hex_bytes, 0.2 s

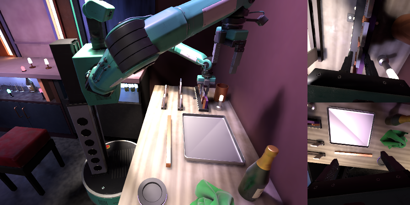R 253 185 552, 0 100 0, 17 0 -99, 110. L 341 514 938, 0 100 1, 99 0 -14, 30. Base. Camera 614, -1 53 85, 100 1 0

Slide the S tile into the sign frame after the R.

8008008008008008000008197F46E3800800800BA9800800800
